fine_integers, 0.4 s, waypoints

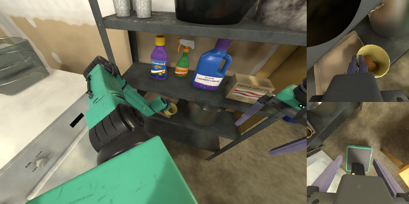R 388 47 443, 0 0 -100, 0 -100 0, 80. L 411 446 142, 61 35 -71, 19 -94 -30, 4. Camera 89 72 707, 31 59 -75, 89 -46 0
38761,4726,44328,31404,-6,-32,8000,41135,44604,14199,-26162,-1039,-9556,449

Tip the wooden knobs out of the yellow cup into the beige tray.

38751,4721,44333,31414,-7,-18,8000,41478,47482,13615,-25360,-931,-9427,0
